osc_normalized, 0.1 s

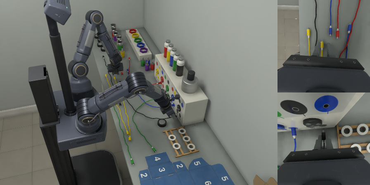R 587 -175 57, 46 0 -89, -1 -100 0, 13. L 335 377 60, 4 47 -88, 100 -9 0, 21. Base. Camera 19 -1293 1301, 22 73 -65, 96 -29 0

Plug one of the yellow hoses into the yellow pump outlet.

[0.003, 0.000, -0.002, 0.000, 0.000, 0.000, 1.00, -0.001, 0.003, -0.006, 0.000, 0.000, 0.000, 0.62, 0.000, 0.000, 0.000]
